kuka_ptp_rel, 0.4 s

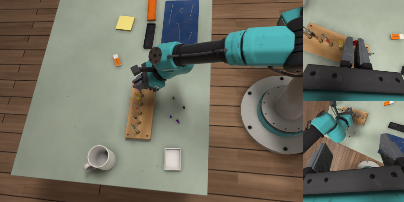R joints -18 5 106 -16 30 -161, 588 -209 1261, 64 32 -70, 16 -94 -30, 94. L joints -20 55 74 93 -22 79, 803 -41 956, 79 -10 -60, -12 -99 0, 8. Camera 731 385 1783, 5 -39 -92, -96 25 -15

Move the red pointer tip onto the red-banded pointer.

L: PTP_REL {A1 5.07, A2 -0.87, A3 -0.43, A4 1.29, A5 3.89, A6 -4.70}
L: GRIP(0.0)
